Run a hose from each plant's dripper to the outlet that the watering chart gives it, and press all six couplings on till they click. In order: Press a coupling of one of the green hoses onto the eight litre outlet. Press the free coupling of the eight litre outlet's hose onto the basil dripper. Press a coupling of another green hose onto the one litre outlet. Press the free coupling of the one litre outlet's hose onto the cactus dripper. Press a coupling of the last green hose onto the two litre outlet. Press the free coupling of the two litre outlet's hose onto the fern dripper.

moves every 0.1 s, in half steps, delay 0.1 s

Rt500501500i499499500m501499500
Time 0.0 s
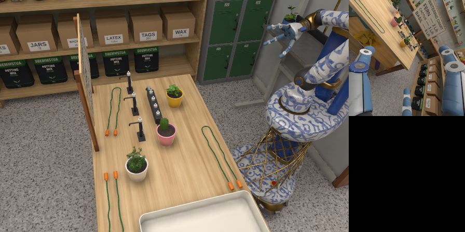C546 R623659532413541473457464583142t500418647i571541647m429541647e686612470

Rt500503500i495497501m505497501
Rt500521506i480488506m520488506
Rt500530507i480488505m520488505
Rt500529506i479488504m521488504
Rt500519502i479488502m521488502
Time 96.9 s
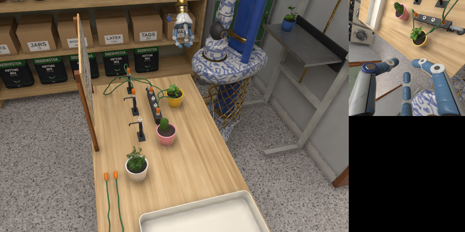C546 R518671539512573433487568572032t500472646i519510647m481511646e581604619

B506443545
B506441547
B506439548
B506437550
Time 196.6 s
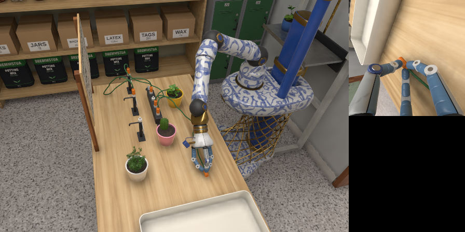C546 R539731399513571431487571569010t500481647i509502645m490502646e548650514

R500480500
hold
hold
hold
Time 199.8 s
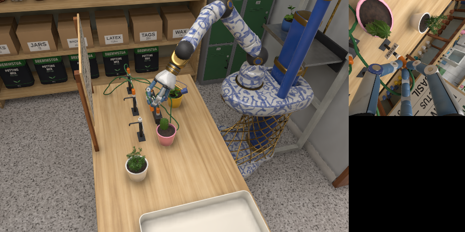C546 R481689449449571452438431463010t500481647i509502645m490502646e559626546

R460514486510492514500
R472510485506494509500
R480508488
R485506491
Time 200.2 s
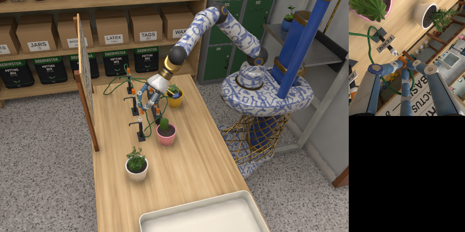C546 R473691446446570453447428455010t500481647i509502645m490502646e553632542

hold
hold
hold
hold
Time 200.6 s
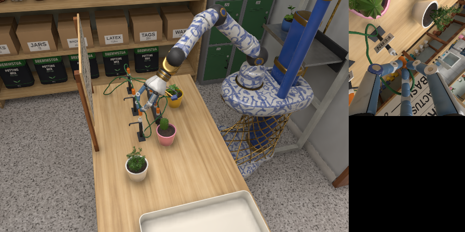C546 R472692446445569453447428455010t500481647i509502645m490502646e552633541

hold
R500502500504500501500
R498506500508500501500
R496510499512500502500
R496514501512500502500
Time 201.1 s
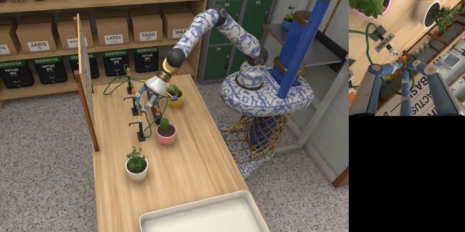C546 R471693445445571456448429452010t500481647i509502645m490502646e552633539

R498514502508500500500
R500514502
R500512502502500500500
R500510500
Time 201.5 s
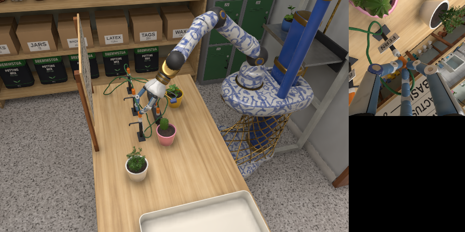C546 R471696446445573459448432449010t500481647i509502645m490502646e551634537

R500510500
R502510500
R502510500
R502514500
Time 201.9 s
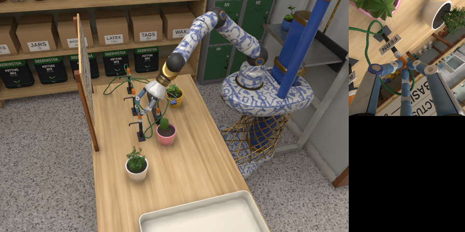C546 R471698446444573459448432449010t500481647i509502645m490502646e551635537

R502518500
R502520502i491496495
R500522502
R498522500i492493495m510496495
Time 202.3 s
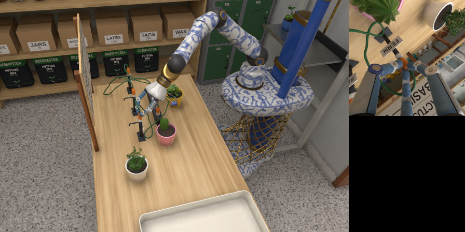C546 R472700446444572459449431449012t500481647i508505646m489505647e552634537

R498520500m510495495
hold
R498508500
R496500497
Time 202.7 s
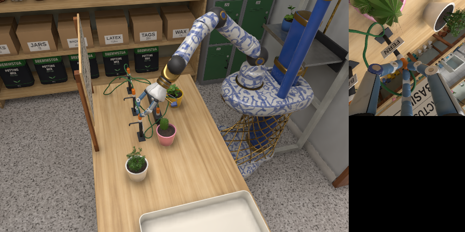C546 R472701446444572459449431449012t500481647i508505645m489505647e552634536

R496494497
R496490499
R498492500i491495495
R500494500i489496495m510497496
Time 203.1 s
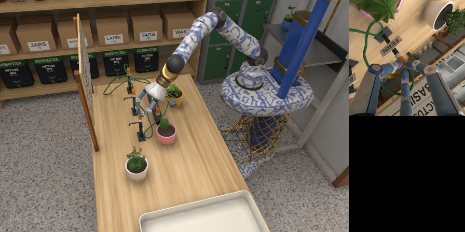C546 R471700446445573459448432449010t500480647i509500645m489501646e551635536

Rm510497496
Rt500501500i489496495m511497496
Rt500502499i489496494m512496495
Rt500503499i488496494
Rt500490500i504503499m496503499
Rt500484500i508505500m492505500
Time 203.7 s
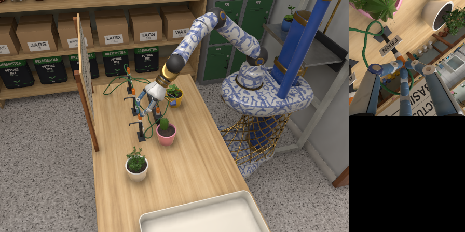C546 R471699446445573459448432449010t500481647i509498645m489498647e551635536

Rt500484499i508506500m492506500
Rt500494500i508505499m492506499
Rt500502500i507507501m494507500
Rt500506501i503506502m497506501
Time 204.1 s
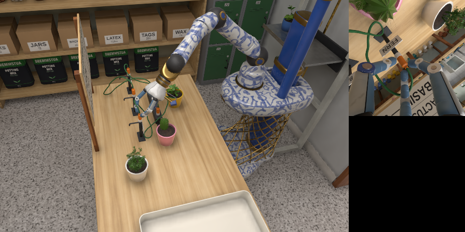C546 R471699446445573459448432449029t500465646i516503645m483503646e551635536

Rt500505500i501505502m500505502
hold
Rm500502501
Ri499501500m500502500
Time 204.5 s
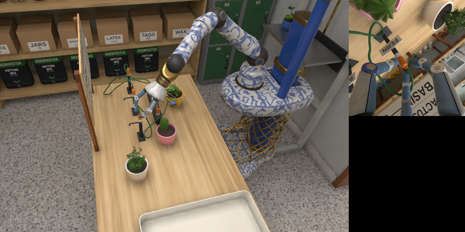C546 R471699446445573459448432449030t500471647i519510646m482509647e551635536

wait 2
R507488505t500498500i508505500m489507500
R514478511t500493500i513507500m482511500
R523464517t500487500i517510500m475515499e516476521
R526456521t500484500i517510500m472517498e523472527
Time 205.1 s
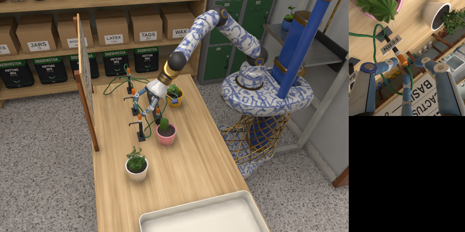C546 R473696447445573459448432449046t500467647i526515646m474515646e553633537

R534444527t500482500i517510500m470518496e533462531
R543434531m479513497e542458535
R546424535m488508499e550454536
R548422536m504497502e554456537
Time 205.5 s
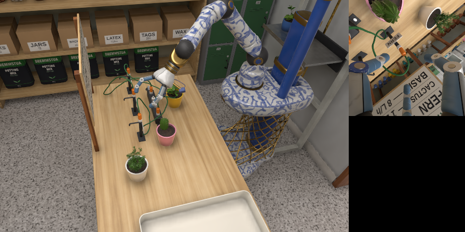C546 R481684453444572459448431449095t500448647i544525647m445532643e560625544

R547428531m510494503e551462532
R541436530e547470529
R538442526e542476524
R530450522m503498501
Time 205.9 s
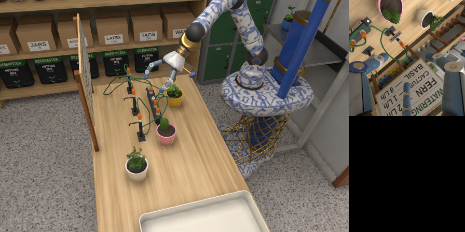C546 R490669460444572459448431449091t500447647i545526646m452528646e571617551

R525460517
R520468514
R514476511
R511484508
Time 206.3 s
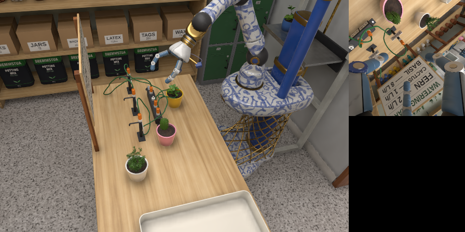C546 R495661463444572459448431449090t500447647i545526646m454526647e578613554

hold
R502498500
hold
hold
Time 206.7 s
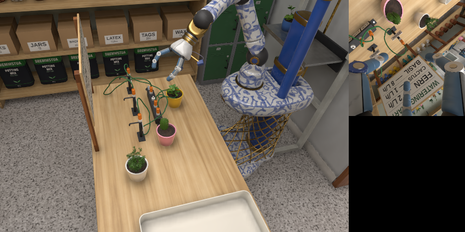C546 R496660464445573459448432449089t500447647i545526646m454526647e579612555

hold
hold
hold
hold
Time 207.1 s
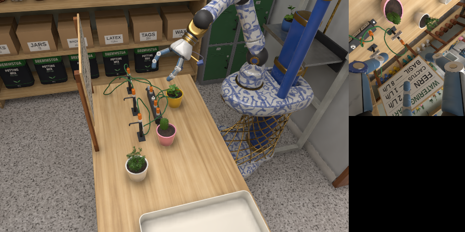C546 R496660464445573459448432449089t500447647i545526646m454526647e579612555

hold
hold
hold
hold
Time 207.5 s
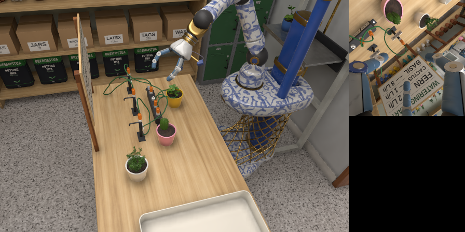C546 R496660464445573459448432449089t500447647i545526646m454526647e579612555

done
